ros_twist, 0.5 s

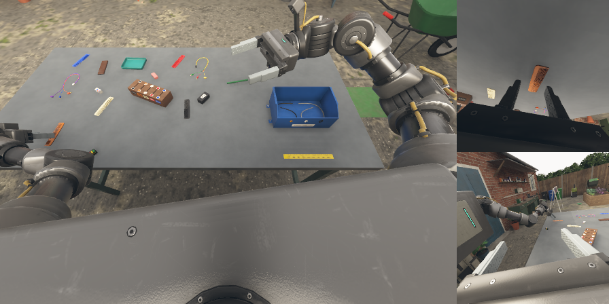R 481 -105 1171, -20 97 -10, 98 20 2, 110. L 553 682 900, 55 -11 -83, 19 98 0, 49. Base. Camera 112 -9 1423, 44 -7 -90, -15 -99 0

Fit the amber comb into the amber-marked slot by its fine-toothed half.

right_twist: {linear: {x: 0.000, y: 0.000, z: 0.000}, angular: {x: 0.00, y: 0.00, z: 0.00}}
right_gripper: {position: 0.110}
left_twist: {linear: {x: 0.002, y: 0.007, z: -0.021}, angular: {x: 0.00, y: 0.00, z: 0.02}}
left_gripper: {position: 0.046}
cmd_vel: {linear: {x: 0.000, y: 0.000}, angular: {z: 0.000}}
